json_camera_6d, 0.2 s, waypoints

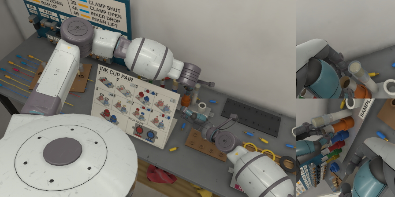R 141 42 1062, -82 -57 10, 4 12 99, 11, tips 24 36 133, 26 80 136, 9 55 93. L 197 -49 1197, 0 59 81, -17 79 -58, 24, tips 22 -34 153, 35 -78 155, 8 -78 154. Base. Camera 1059, 1 -61 -80
{"right": {"position": [0.141, 0.042, 1.062], "rotation": [0.576, -0.814, 0.076, 0.040, 0.121, 0.992], "gripper": 0.011, "thumb": [0.024, 0.036, 0.133], "index": [0.026, 0.080, 0.136], "middle": [0.009, 0.055, 0.093]}, "left": {"position": [0.197, -0.049, 1.197], "rotation": [0.986, 0.137, -0.095, -0.167, 0.794, -0.585], "gripper": 0.024, "thumb": [0.022, -0.034, 0.153], "index": [0.035, -0.078, 0.155], "middle": [0.008, -0.078, 0.154]}, "base": [0.000, 0.000, 0.000]}

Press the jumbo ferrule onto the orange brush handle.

{"right": {"position": [0.141, 0.042, 1.062], "rotation": [0.577, -0.813, 0.079, 0.039, 0.124, 0.991], "gripper": 0.011, "thumb": [0.024, 0.036, 0.133], "index": [0.026, 0.080, 0.135], "middle": [0.009, 0.055, 0.093]}, "left": {"position": [0.197, -0.049, 1.197], "rotation": [0.986, 0.137, -0.094, -0.167, 0.793, -0.586], "gripper": 0.024, "thumb": [0.022, -0.035, 0.153], "index": [0.034, -0.079, 0.155], "middle": [0.008, -0.079, 0.154]}, "base": [0.000, 0.000, 0.000]}
